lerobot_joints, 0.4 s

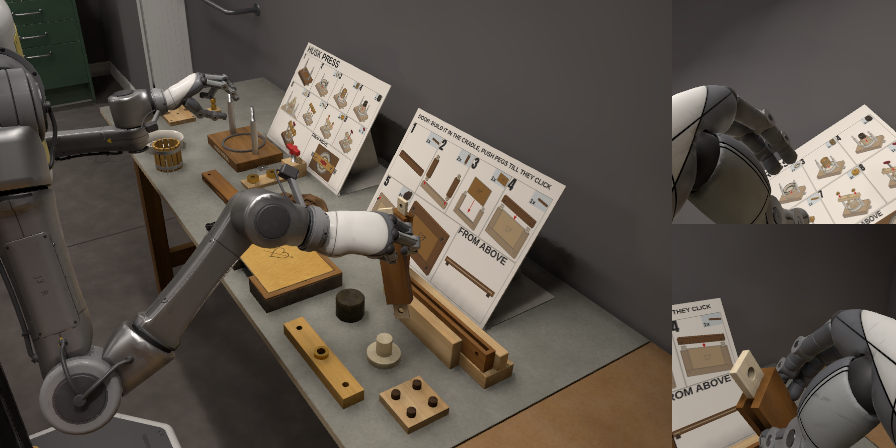R joints -4 28 11 131 10 -65 67, 553 -456 231, 63 28 -72, 63 -73 27, 34, tips 14 26 134, 26 75 136, 7 76 135, -11 46 60. L joints -7 37 -20 119 -53 -22 82, 570 265 216, 83 -12 -55, -54 8 -84, 39, tips 14 -23 134, 26 -78 135, 6 -79 135, -11 -43 71. Torso joints 829. Base. Camera 60 -1129 791, 43 73 -53, 86 -51 0
{"right_j1.pos": -4.3, "right_j2.pos": 28.2, "right_j3.pos": 10.6, "right_j4.pos": 131.2, "right_j5.pos": 10.3, "right_j6.pos": -65.4, "right_j7.pos": 67.3, "right_grip.pos": 32, "right_thumb_x.pos": 14.5, "right_thumb_y.pos": 25.8, "right_thumb_z.pos": 134.1, "right_index_x.pos": 26.1, "right_index_y.pos": 75.3, "right_index_z.pos": 135.8, "right_middle_x.pos": 7.2, "right_middle_y.pos": 75.7, "right_middle_z.pos": 135.3, "right_ring_x.pos": -10.8, "right_ring_y.pos": 46.4, "right_ring_z.pos": 60.2, "left_j1.pos": -7.0, "left_j2.pos": 36.6, "left_j3.pos": -20.2, "left_j4.pos": 119.2, "left_j5.pos": -52.9, "left_j6.pos": -22.0, "left_j7.pos": 82.1, "left_grip.pos": 38, "left_thumb_x.pos": 14.1, "left_thumb_y.pos": -23.0, "left_thumb_z.pos": 133.8, "left_index_x.pos": 25.9, "left_index_y.pos": -78.3, "left_index_z.pos": 134.9, "left_middle_x.pos": 6.5, "left_middle_y.pos": -78.5, "left_middle_z.pos": 135.1, "left_ring_x.pos": -10.8, "left_ring_y.pos": -43.3, "left_ring_z.pos": 71.1, "t1.pos": 829.3, "forward.pos": 0.0, "left.pos": 0.0, "turn_left.pos": 0.0}

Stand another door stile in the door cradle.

{"right_j1.pos": 7.5, "right_j2.pos": 19.6, "right_j3.pos": 17.4, "right_j4.pos": 117.7, "right_j5.pos": -4.6, "right_j6.pos": -68.4, "right_j7.pos": 81.8, "right_grip.pos": 18, "right_thumb_x.pos": 18.4, "right_thumb_y.pos": 65.5, "right_thumb_z.pos": 118.1, "right_index_x.pos": 23.1, "right_index_y.pos": 54.2, "right_index_z.pos": 129.7, "right_middle_x.pos": 6.3, "right_middle_y.pos": 56.6, "right_middle_z.pos": 128.2, "right_ring_x.pos": -10.8, "right_ring_y.pos": 46.1, "right_ring_z.pos": 60.3, "left_j1.pos": -7.0, "left_j2.pos": 36.6, "left_j3.pos": -20.2, "left_j4.pos": 119.2, "left_j5.pos": -53.0, "left_j6.pos": -22.0, "left_j7.pos": 82.1, "left_grip.pos": 38, "left_thumb_x.pos": 14.2, "left_thumb_y.pos": -22.6, "left_thumb_z.pos": 133.9, "left_index_x.pos": 25.9, "left_index_y.pos": -78.5, "left_index_z.pos": 135.0, "left_middle_x.pos": 6.5, "left_middle_y.pos": -78.7, "left_middle_z.pos": 135.2, "left_ring_x.pos": -10.6, "left_ring_y.pos": -42.8, "left_ring_z.pos": 71.0, "t1.pos": 829.2, "forward.pos": 0.1, "left.pos": 0.3, "turn_left.pos": 0.0}
